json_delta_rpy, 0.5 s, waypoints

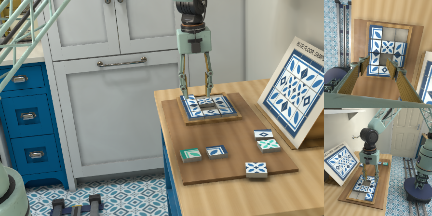R 673 642 103, 1 1 -100, 100 -5 1, 69. Camera 420 -867 667, 7 92 -38, 99 -11 -8

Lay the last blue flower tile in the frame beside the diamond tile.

{"arm": {"position": {"x": 33.4, "y": -193.0, "z": 0.0}, "rotation": {"roll": -0.9, "pitch": 0.4, "yaw": -4.0}}}
